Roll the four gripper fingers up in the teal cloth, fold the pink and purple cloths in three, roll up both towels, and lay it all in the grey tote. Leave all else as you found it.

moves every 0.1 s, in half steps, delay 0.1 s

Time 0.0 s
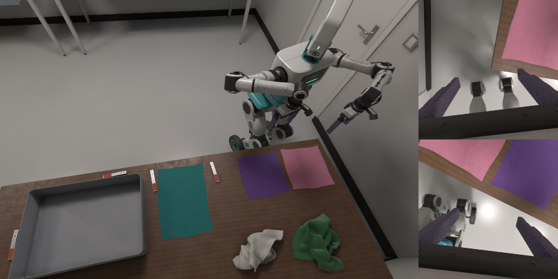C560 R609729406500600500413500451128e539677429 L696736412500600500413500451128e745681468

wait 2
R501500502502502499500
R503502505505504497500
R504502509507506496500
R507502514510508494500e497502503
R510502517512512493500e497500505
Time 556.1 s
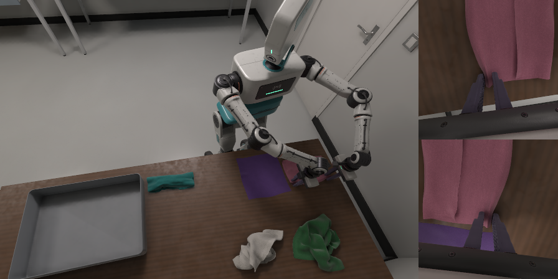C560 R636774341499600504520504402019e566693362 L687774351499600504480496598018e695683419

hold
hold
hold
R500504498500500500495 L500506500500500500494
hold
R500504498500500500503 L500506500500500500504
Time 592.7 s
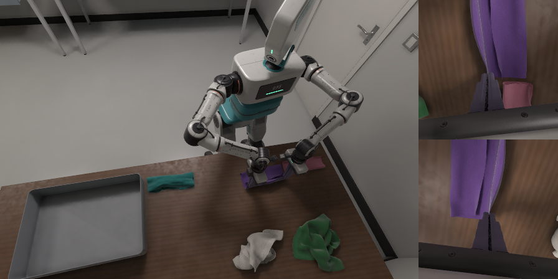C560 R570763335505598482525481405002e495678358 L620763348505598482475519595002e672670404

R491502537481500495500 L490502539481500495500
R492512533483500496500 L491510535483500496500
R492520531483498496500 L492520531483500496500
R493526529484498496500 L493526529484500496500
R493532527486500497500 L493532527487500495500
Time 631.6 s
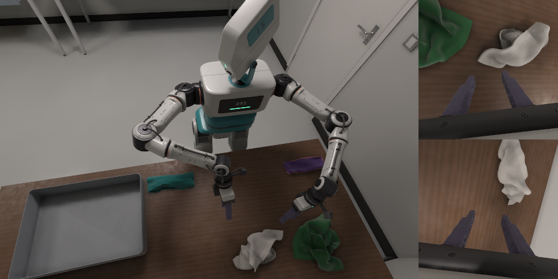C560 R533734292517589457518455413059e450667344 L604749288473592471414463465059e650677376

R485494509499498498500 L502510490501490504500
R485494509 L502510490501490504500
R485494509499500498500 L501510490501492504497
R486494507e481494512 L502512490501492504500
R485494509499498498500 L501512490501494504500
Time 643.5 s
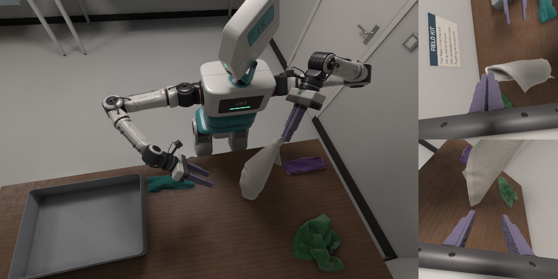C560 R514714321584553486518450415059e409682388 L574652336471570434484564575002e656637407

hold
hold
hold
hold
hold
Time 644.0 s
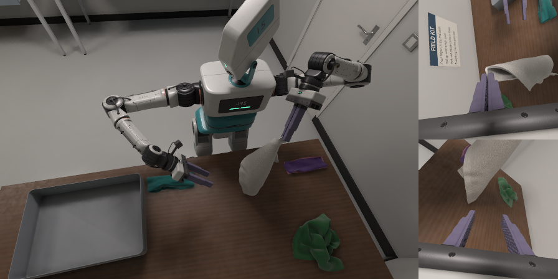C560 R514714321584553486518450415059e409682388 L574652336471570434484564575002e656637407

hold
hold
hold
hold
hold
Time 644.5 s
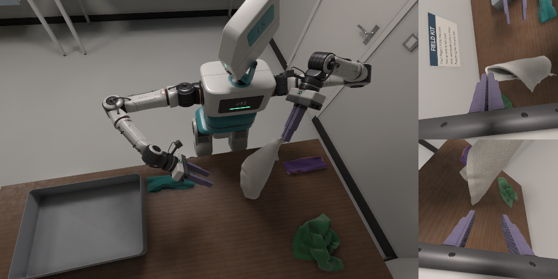C560 R514714321584553486518450415059e409682388 L574652336471570434484564575002e656637407

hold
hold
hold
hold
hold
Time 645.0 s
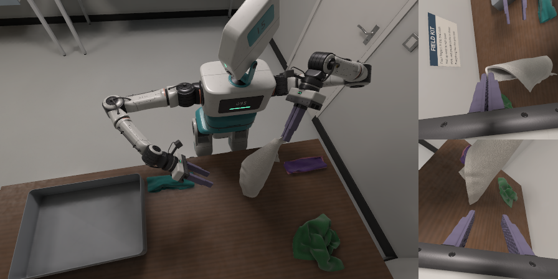C560 R514714321584553486518450415059e409682388 L574652336471570434484564575002e656637407

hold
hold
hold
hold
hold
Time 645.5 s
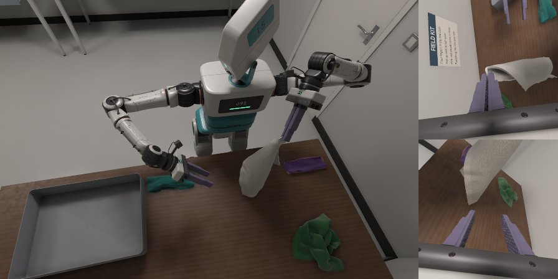C560 R514714321584553486518450415059e409682388 L574652336471570434484564575002e656637407

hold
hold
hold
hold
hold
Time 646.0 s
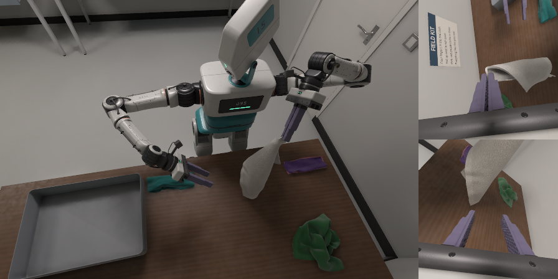C560 R514714321584553486518450415059e409682388 L574652336471570434484564575002e656637407

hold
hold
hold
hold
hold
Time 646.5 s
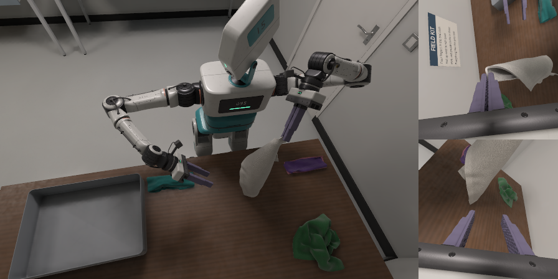C560 R514714321584553486518450415059e409682388 L574652336471570434484564575002e656637407

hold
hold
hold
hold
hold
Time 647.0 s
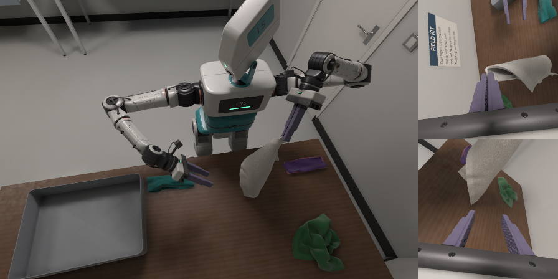C560 R514714321584553486518450415059e409682388 L574652336471570434484564575002e656637407

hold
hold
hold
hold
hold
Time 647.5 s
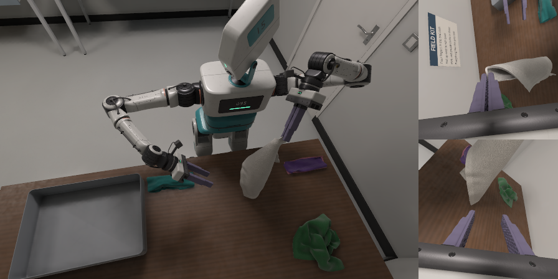C560 R514714321584553486518450415059e409682388 L574652336471570434484564575002e656637407

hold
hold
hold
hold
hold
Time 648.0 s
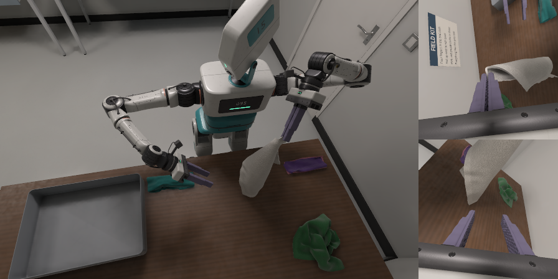C560 R514714321584553486518450415059e409682388 L574652336471570434484564575002e656637407

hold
R500500502500500502500 L495496495504492507500
R498500501498502501500 L491492487509482515500
R496500501496502501500 L490490483511478515500
R494500500 L490490483511478515500
R496500501498500501500 L489492485510478517500
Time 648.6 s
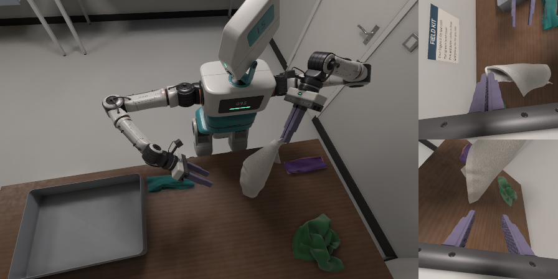C560 R513714321583554484517448416059e408682389 L572650333473571435469557576002e652634404

R498500501495502503500 L489492485510478517500
R498500501 L489492485510478517500
R496500501498502501500 L491492485508478517500
R496500501496502501500 L491492485509478515500
R498500501496500501500 L489492485509478515500
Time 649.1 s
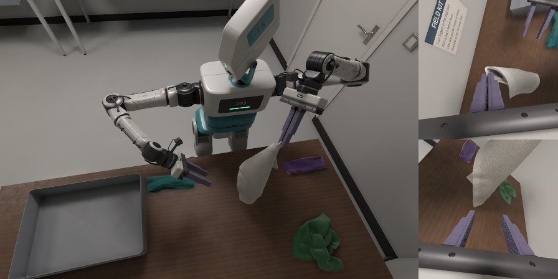C560 R512714322582554481517446418059e408683392 L570648329475573437445543572002e647631401

R498500501498500501500 L489492485508478517500
R496500499498502501500 L489494485508480517500e482488498
R498500501496502501500 L491496485508480517500e484488498
R498500501495502503500 L489496487508480517500
R496502501 L491496485508478517500
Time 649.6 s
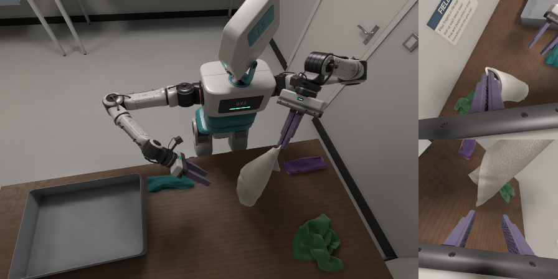C560 R511714322581555478517443420059e407683393 L567647325476575438427527562002e642628399

R496500501498502501500 L491496485508478518500
R498500501496502501500 L489496485506478518500
L489496485508478518500
R498500501498500501500 L491496485508476518500
R496500501496502501500 L491498485510476519500
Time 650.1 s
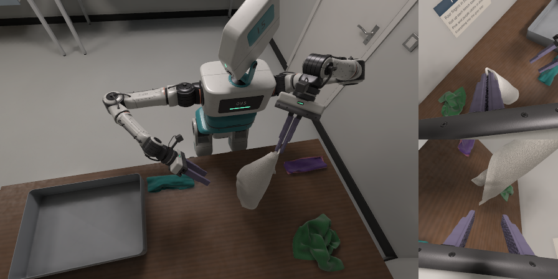C560 R510714322580555475516441421059e407683395 L564646321476576439412509546002e638627397

R496500501496502501500 L491498487510476519500
R498500500498502501500 L491498487510474519500e482490499
R498500500498500501500 L491498487510472519500
R498500501496500501500 L491496487508472518500
R498500501496502501500 L491498487509474521500
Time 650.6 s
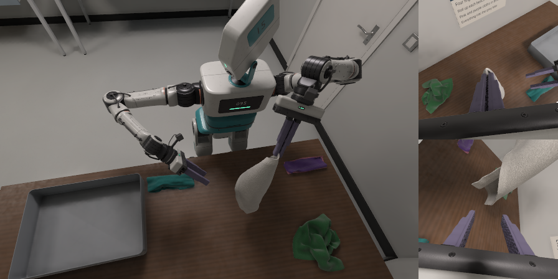C560 R510714322579555473516439423059e406684397 L561645317478577441403489523002e632625396

R498500501498502501500 L491498487509474521500
R498500500498502501500 L491500485510474519500
R498500500496502501500 L491498487510472519500
R498500501496502501500 L491498487510472519500
R498500501498502501500 L493498488508474518500
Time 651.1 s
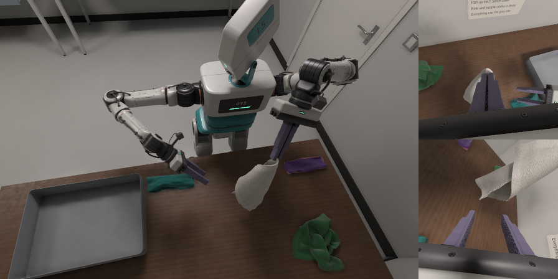C560 R509714322578555469515436425059e406684399 L559645314478579442405470496002e627624394

R498500500497502503500 L493498488508474518500e482492499
R498500500495502503500 L493500488510474517500
R498500501496502501500 L493498488508476517500
R498500501496502501500 L493500486508476517500
R498500500496502501500 L495498486508476517500
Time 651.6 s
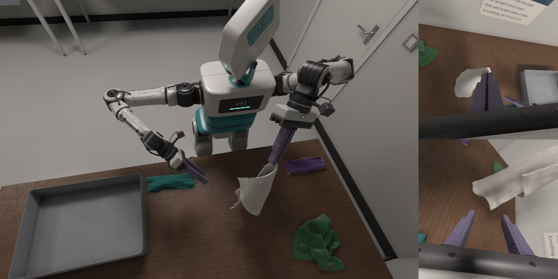C560 R508714323576555466515434427059e406685401 L557644310479580444415457471002e622623392

R498500500496502501500 L493498488509476515500
R498500500497502503500 L493498488507476514500
R498500500495504503500 L493500486506476516500
R500500500495504503500 L495500486506476516500
R498500500496502501500 L495498488506476516500
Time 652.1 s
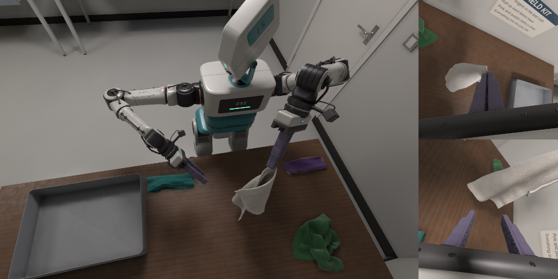C560 R508714323574555461515431429059e406685402 L555644307479581445431448449002e617623390

R496500499496502501500 L495498488506476516500
R498500501495504503500 L495498486506476516500e482496498
R498500500493504502500 L497498487506476516500e482494499
R498500500493504502500 L495498488507474514500
R498500500495504503500 L495500488507474514500
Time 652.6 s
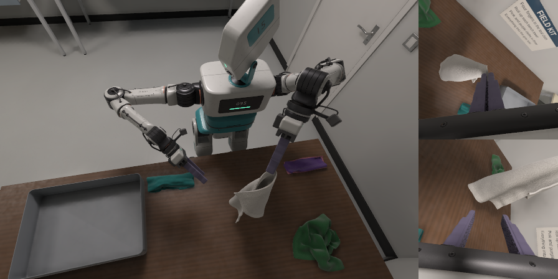C560 R507714322571554456514427433059e405685404 L554644303480582446453444432002e612622389

R498500500495502503500 L497500489507476514500
L500500492504486509500
L499500498
hold
hold
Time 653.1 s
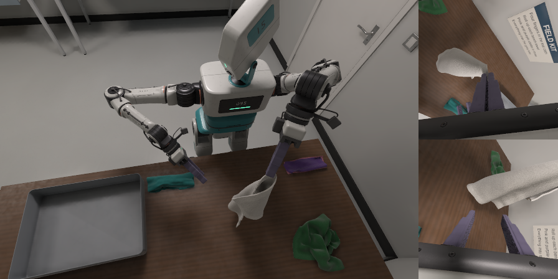C560 R507714322570554454514426434059e405685405 L553644301481582447467443424002e610623388

hold
hold
hold
hold
hold
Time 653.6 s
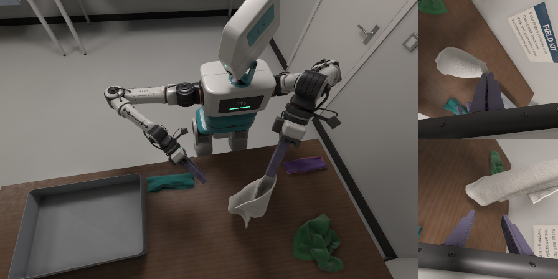C560 R507714322570554454514426434059e405685405 L553644301481582447467443424002e610623388

hold
hold
hold
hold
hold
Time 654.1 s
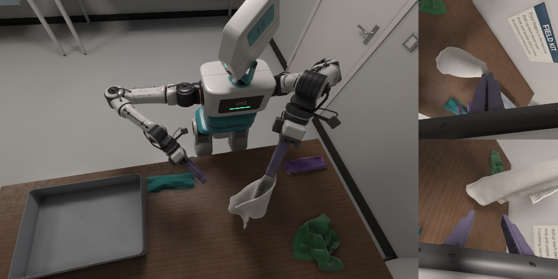C560 R507714322570554454514426434059e405685405 L553644301481582447467443424002e610623388

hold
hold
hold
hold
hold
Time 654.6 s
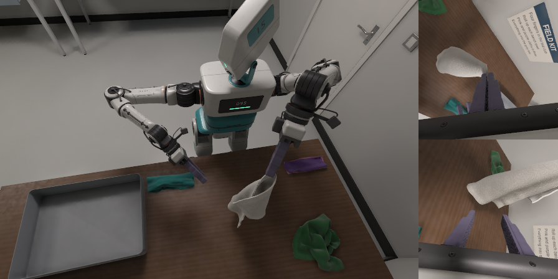C560 R507714322570554454514426434059e405685405 L553644301481582447467443424002e610623388

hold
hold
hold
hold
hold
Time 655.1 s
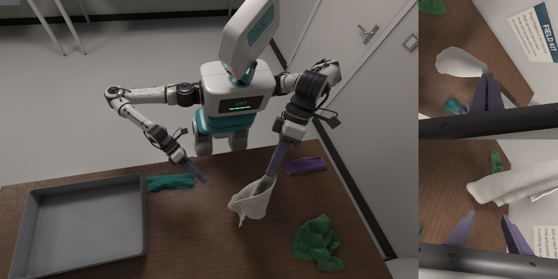C560 R507714322570554454514426434059e405685405 L553644301481582447467443424002e610623388

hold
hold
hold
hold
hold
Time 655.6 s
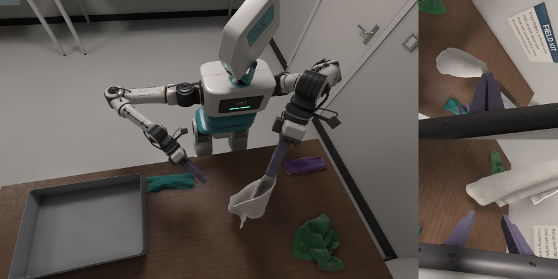C560 R507714322570554454514426434059e405685405 L553644301481582447467443424002e610623388

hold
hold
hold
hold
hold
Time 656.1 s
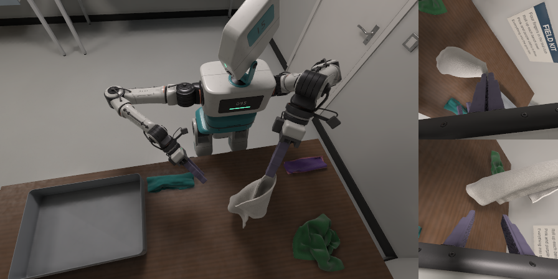C560 R507714322570554454514426434059e405685405 L553644301481582447467443424002e610623388

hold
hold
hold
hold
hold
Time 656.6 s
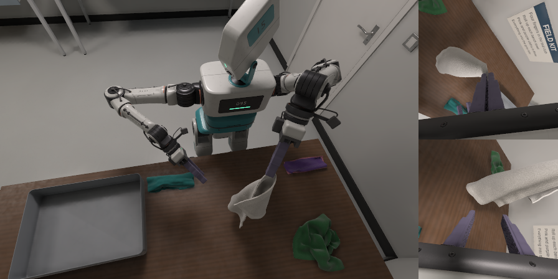C560 R507714322570554454514426434059e405685405 L553644301481582447467443424002e610623388

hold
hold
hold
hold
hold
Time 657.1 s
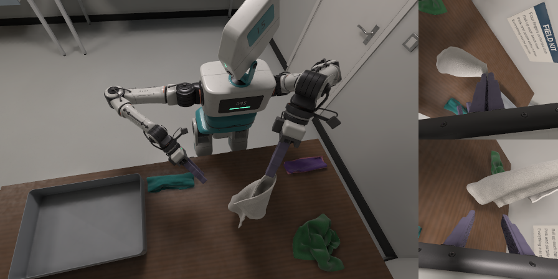C560 R507714322570554454514426434059e405685405 L553644301481582447467443424002e610623388

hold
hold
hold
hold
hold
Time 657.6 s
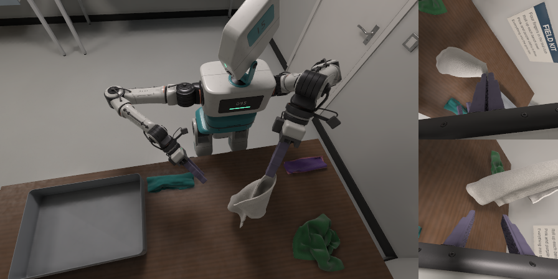C560 R507714322570554454514426434059e405685405 L553644301481582447467443424002e610623388

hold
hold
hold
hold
R512492486508502492500
R521484472515504481497
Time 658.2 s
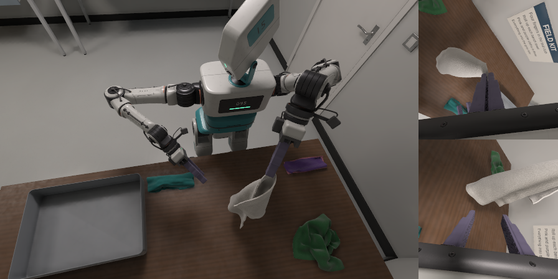C560 R508714321571554455512427433059e405685403 L553644301481582447467443424002e610623388

R525480467520504478500
R525480467520504478500
R527478468518506478500
R527480468518506478496
R524480469520504478500
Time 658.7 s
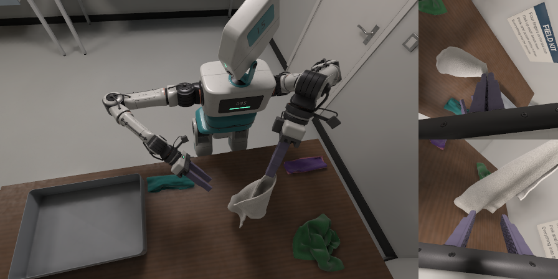C560 R515708312580546461495440420052e408683391 L553644301481582447467443424002e610623388

R524480469518504478500
R525480467518504478500
R523478467520504478496
R523478467520504478500e515488467 Le500500500
R525480467518504478500
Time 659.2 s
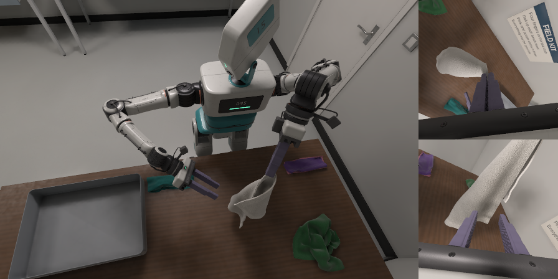C560 R522703303587536466481460410048e411681381 L553644301481582447467443424002e610623388

R525478467518504480500
R523480467519504480496
R523480467518506478500
R522480470516504479500
R513488483511502488500
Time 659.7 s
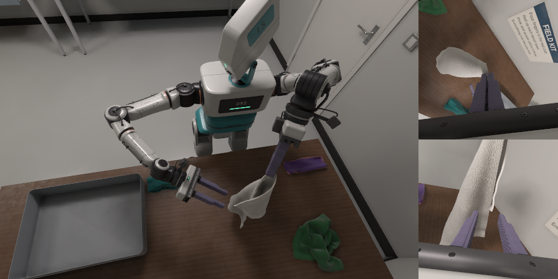C560 R528697294592523468472480406044e416681372 L553644301481582447467443424002e610623388

hold
R500500500
R500500500
hold
hold
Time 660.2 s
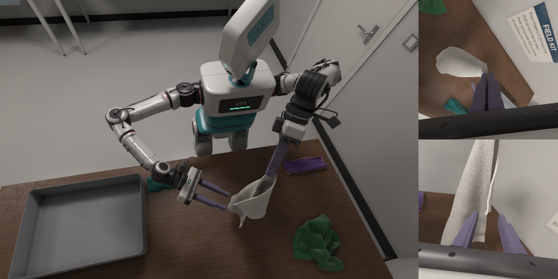C560 R529696293592523468471482406044e417681371 L553644301481582447467443424002e610623388

hold
R504500499e501508496
R524502494e509514482
R545504487500500500497e521512466
R548504483e524510463
R540502487500500500496e522512470 Le498502500
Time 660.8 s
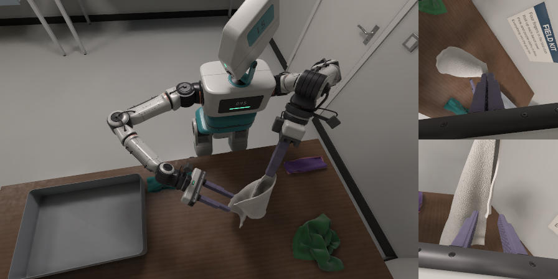C560 R535697291592523468471482406044e421683365 L553644301481582447467443424002e610623388

R529502493
R518500494
hold
hold
hold
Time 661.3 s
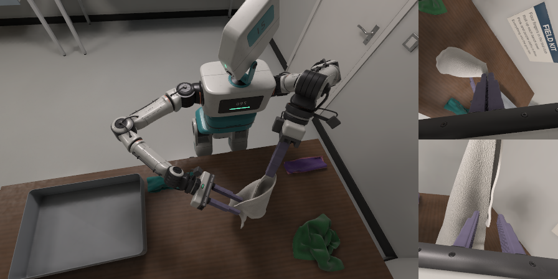C560 R541697290592523468471482406040e423684362 L553644301481582447467443424002e610623388

R500500500500500500460
hold
hold
hold
hold
hold
